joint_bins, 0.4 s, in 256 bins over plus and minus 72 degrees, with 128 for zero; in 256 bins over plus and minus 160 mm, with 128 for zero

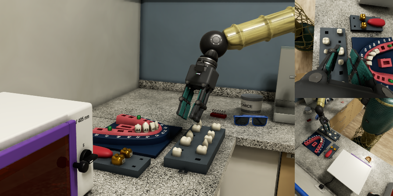R joints 122 55 50 114 -53 -51 -57, 667 -189 119, -2 51 -86, 100 7 1, 31. Torso joints 667. Base. Camera 117 578 380, 67 -71 -23, -72 -69 2

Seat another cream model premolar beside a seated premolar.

125 134 128 131 129 116 101 71 128 128 128 128
